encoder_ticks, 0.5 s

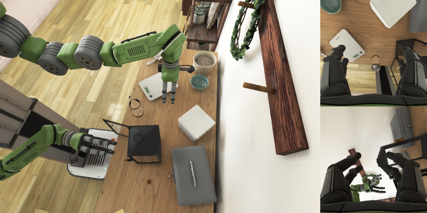R joints -42 -49 39 114 87 57 71, 469 -102 262, 99 -10 -1, 1 26 -97, 57, tips 18 -36 147, 18 36 146, -18 36 146, -18 -36 146. L joints 0 53 39 19 122 145 -148, 681 197 281, 0 0 -100, 0 -100 0, 126, tips 18 74 147, 18 -74 147, -18 -74 147, -18 74 147. Torso joints 787. Camera 713 -211 874, -10 45 -89, 99 13 -4
1576,1487,2490,3341,3042,2698,2860,57,18,-36,147,18,36,146,-18,36,146,-18,-36,146,2047,2656,2496,2259,3440,3697,368,126,18,74,147,18,-74,147,-18,-74,147,-18,74,147,787

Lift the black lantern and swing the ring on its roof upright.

1688,1601,2253,3296,2617,2434,3333,57,18,-36,146,18,37,146,-18,37,146,-18,-37,146,2047,2655,2496,2260,3440,3697,368,126,18,74,147,18,-74,147,-18,-74,147,-18,74,147,787
